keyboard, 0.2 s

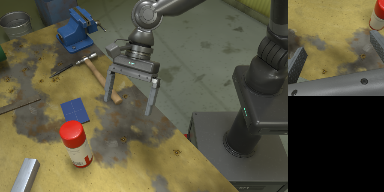R -42 524 416, -22 78 -58, -90 8 44, 110. Camera 791, 0 76 64, 100 0 0

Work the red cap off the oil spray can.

> a46 f12 s4 i2 e2 j1
